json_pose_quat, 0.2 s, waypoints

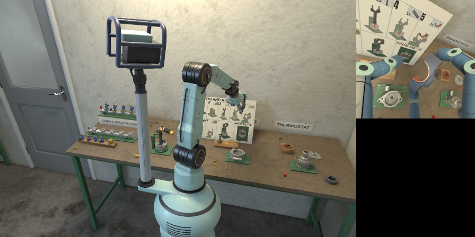R 507 -187 308, 61 -21 -76, -23 -97 9, 70, tips 0 -32 146, 44 21 147, -44 21 147. Base. Camera -926 -234 996, 83 26 -49, 28 -96 -3
{"arm": {"position": [0.507, -0.187, 0.308], "rotation": [0.081, 0.934, -0.094, 0.336], "gripper": 0.070, "thumb": [0.000, -0.032, 0.146], "index": [0.044, 0.021, 0.147], "middle": [-0.044, 0.021, 0.147]}, "base": [0.000, 0.000, 0.000]}

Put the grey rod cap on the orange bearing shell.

{"arm": {"position": [0.510, -0.172, 0.326], "rotation": [0.056, 0.927, -0.131, 0.348], "gripper": 0.055, "thumb": [0.000, -0.032, 0.147], "index": [0.029, 0.019, 0.145], "middle": [-0.029, 0.019, 0.145]}}
